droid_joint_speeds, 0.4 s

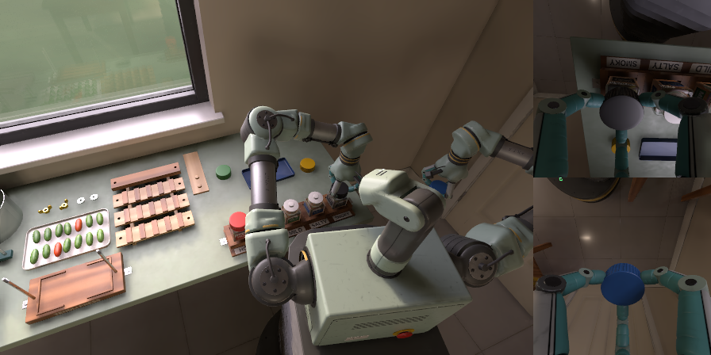R joints 132 74 -126 124 -118 109 -153, 367 -402 107, 2 -7 -100, 96 -27 4, 52, tips 0 -33 139, 29 18 138, -29 18 138. L joints 111 2 -105 101 -96 87 -155, 405 -67 98, 0 0 -100, -75 66 0, 52, tips 0 33 139, 29 -18 138, -30 -19 138. Torso joints 258. Base. Camera -214 261 929, 64 -8 -76, -11 -99 1

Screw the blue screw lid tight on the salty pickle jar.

[0.00, 0.00, 0.00, 0.00, 0.00, 0.00, 0.01, 0.74, 0.000, 0.000, 0.000, 0.000, 0.000, 0.000, 0.000, 0.000, 0.000, -0.04, 0.02, 0.07, 0.01, -0.07, 0.08, 0.96, 0.58, 0.000, 0.019, 0.014, 0.023, -0.013, 0.019, -0.024, -0.011, 0.016, 0.002, 0.000, 0.000, 0.000]
